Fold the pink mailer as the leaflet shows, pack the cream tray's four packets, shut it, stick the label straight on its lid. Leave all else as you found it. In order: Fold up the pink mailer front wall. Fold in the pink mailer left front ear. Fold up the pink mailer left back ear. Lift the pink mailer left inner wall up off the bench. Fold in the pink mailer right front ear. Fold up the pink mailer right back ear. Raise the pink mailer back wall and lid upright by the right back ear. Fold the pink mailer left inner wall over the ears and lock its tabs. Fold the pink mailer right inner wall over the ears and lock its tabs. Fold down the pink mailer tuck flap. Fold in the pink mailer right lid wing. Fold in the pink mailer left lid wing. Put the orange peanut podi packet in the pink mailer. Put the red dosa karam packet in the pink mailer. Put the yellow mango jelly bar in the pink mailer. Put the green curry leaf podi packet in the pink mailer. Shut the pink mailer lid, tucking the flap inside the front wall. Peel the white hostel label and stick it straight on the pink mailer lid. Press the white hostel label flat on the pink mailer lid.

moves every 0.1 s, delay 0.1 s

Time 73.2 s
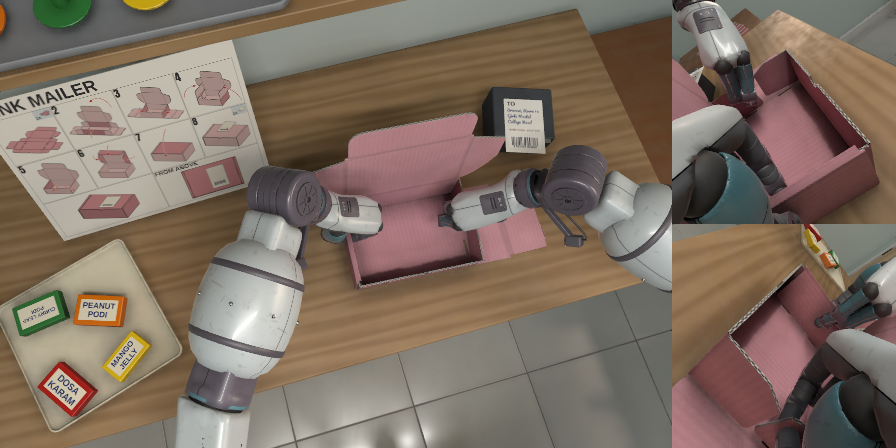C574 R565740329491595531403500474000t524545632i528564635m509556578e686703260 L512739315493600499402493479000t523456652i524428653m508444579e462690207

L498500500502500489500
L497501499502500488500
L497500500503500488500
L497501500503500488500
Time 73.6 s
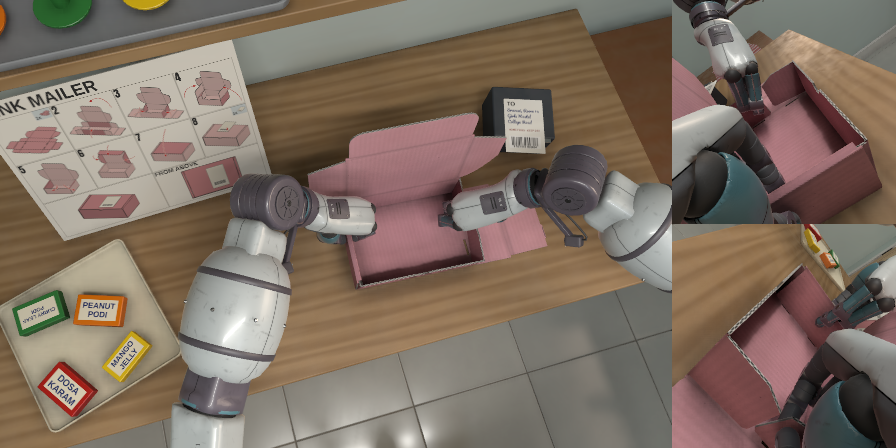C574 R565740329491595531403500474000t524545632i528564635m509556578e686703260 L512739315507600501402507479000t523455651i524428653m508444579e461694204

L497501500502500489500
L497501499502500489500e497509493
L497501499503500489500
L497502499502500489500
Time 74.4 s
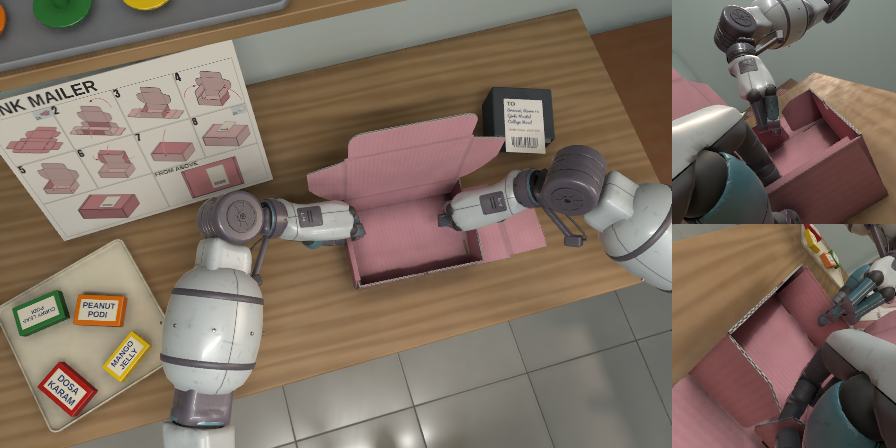C574 R565740329491595531403500474000t524545632i528564635m509556578e686703261 L510739315533594507408534480000t523453650i524427654m508444579e460703200

L501503501500500502500t502489497i503516494
L501507502499500505500t502492498i502513495
L501510502499500506500t502494499i502512496
L501513502499500503500t501496499i501511496
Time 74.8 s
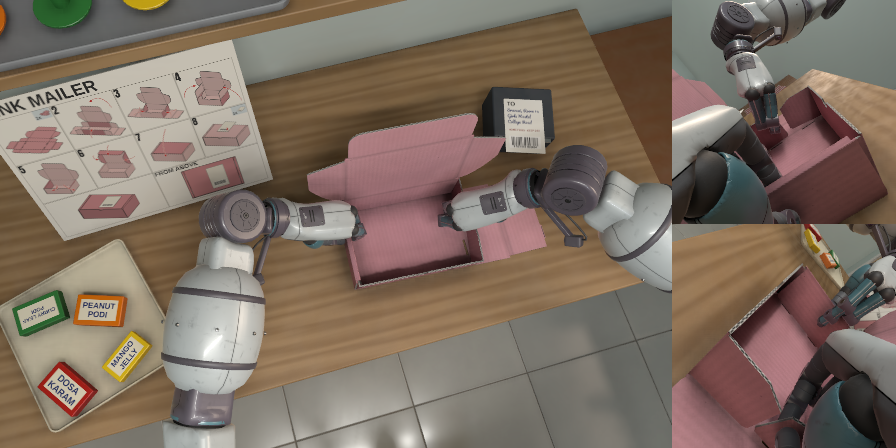C574 R565740329491594532403500474000t524545633i528564635m509556578e686703261 L510739315530595507407530480000t523453651i524426654m508444579e460702200

L500514501i501509497
L499513501t499494498
L499515501i501507498
L499516501t499495499
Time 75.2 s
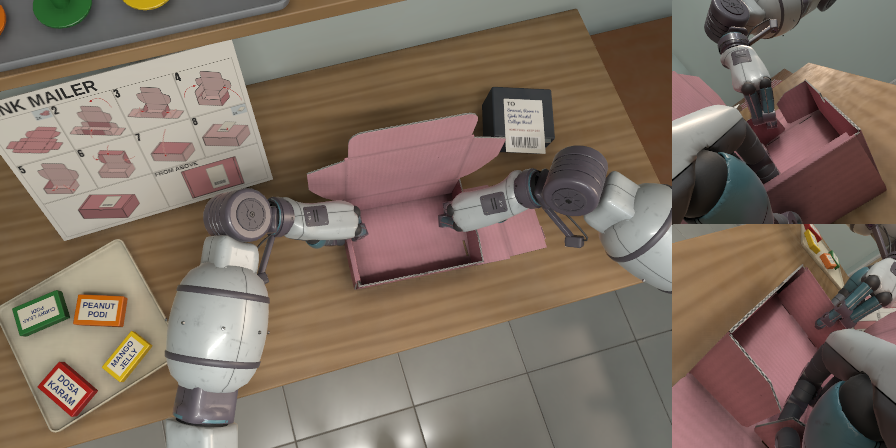C574 R565740328491594532403500474000t524545633i528564635m509556578e686703261 L511741315527596507406528480000t524455651i524427654m508444578e461702201

L499517501
L499518501i501507498
hold
Li501506498
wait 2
L499519500
Rt501513494 L499521501
L499522501
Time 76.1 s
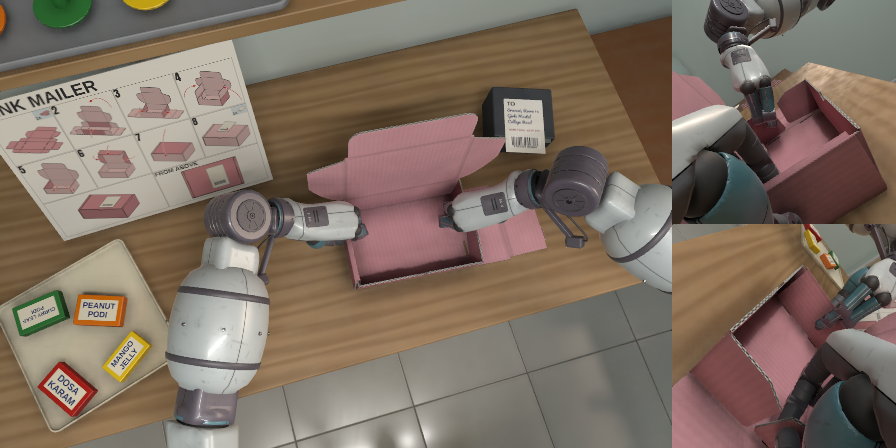C574 R565740328491594532403499474000t524545633i528564635m509556578e686703261 L511741315527596508406528481001t523456652i524427654m508443577e461702201

L499524500
hold
L499525500
hold
L499526501
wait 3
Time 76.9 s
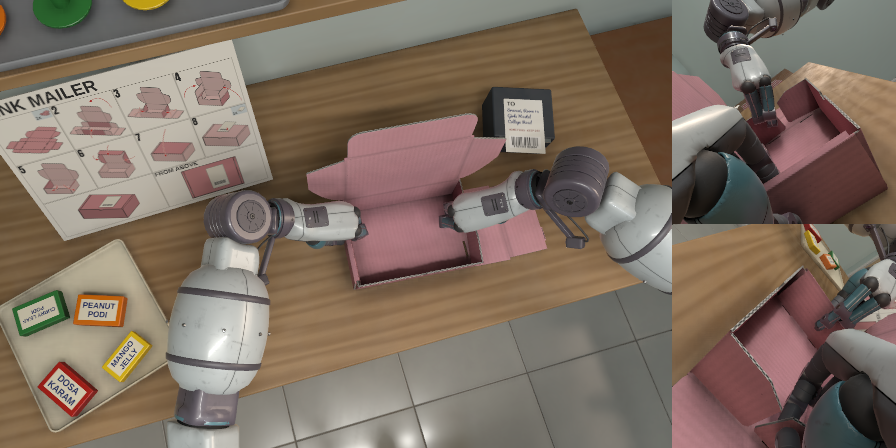C574 R565739328491594532403499474000t524546633i528564635m509556578e686703261 L511741315527596508406528481001t523456652i524427653m508443577e461702201

hold
hold
L499528500
L499529500
L499530500
hold
L499531501
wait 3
L499532500
hold
hold
L500520501496501500500t499492498i501508498
L500510502496502500500t500484495i503515495m500502503
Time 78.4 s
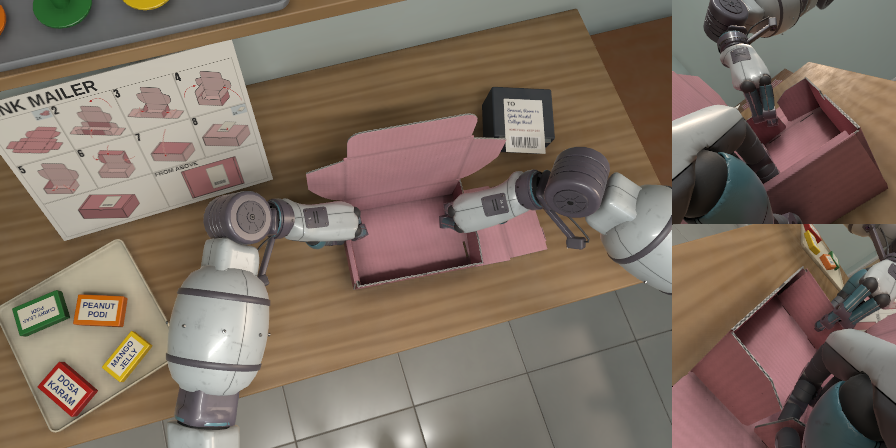C574 R565739328491594532403499474000t524546633i528564635m509556578e686703261 L511741315527596509406528481001t523457652i524427653m509443576e461703201

L500505502t500481493i503519493
L499501501499500498500t501480493i503520493m500501502
L499500500500500495500t501480493
L498500500500500494500t501479493
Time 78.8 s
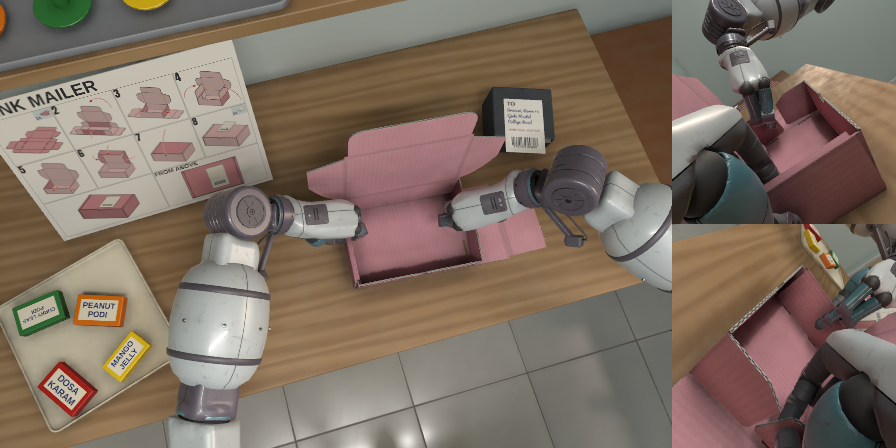C574 R565740329491594532403500474000t524546633i528564635m509556578e686703261 L511741315528596507406529482000t523456652i524428654m509444578e462703201

L498500500500500496500
hold
hold
hold
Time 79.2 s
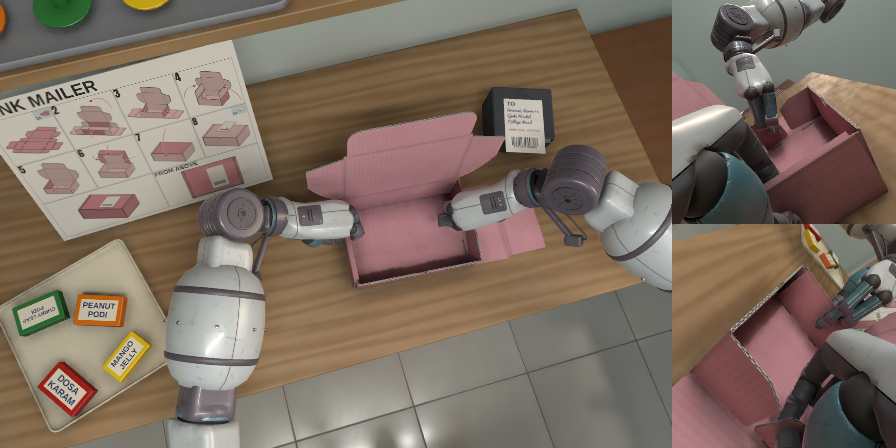C574 R565740329491594531403500474000t524546633i528564635m509556578e686703261 L510741315533594507408534482000t523456652i524428654m508444579e462704201

hold
L501500499
L501499499
hold
hold
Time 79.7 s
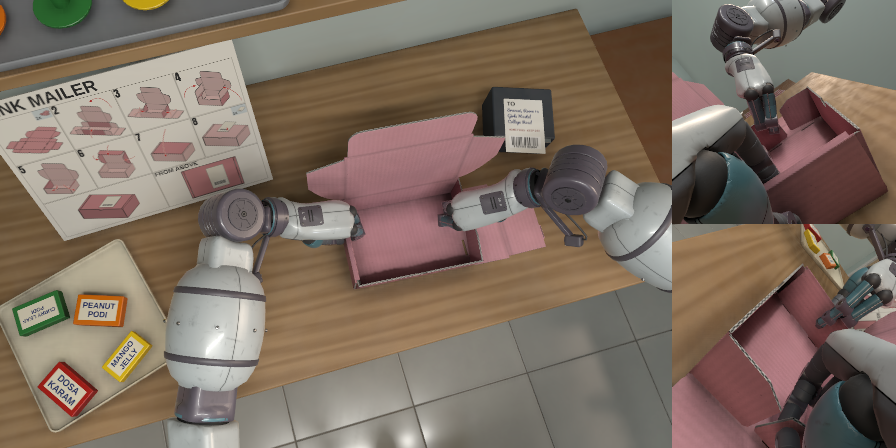C574 R565740329491595531403500474000t524546633i528564635m509556578e686703261 L511740315533594507408533482000t523456652i524428654m508444579e462704201

hold
L501503500499500500500
L501507500499500503500
L502510500499500504500
L501512500
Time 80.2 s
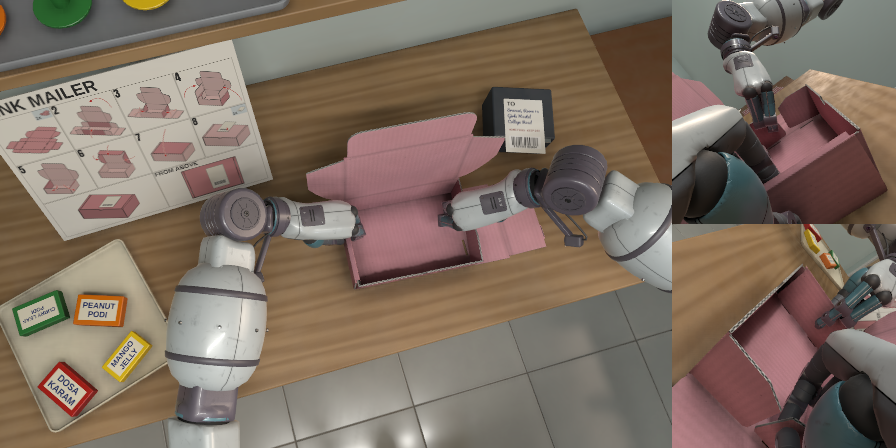C574 R565740329491595531403500474000t524546633i528564635m509556578e686703261 L511741315530595507407531482000t523456652i524428654m509444578e462704201

L501515500499500501500
L501518500
L501520500
hold
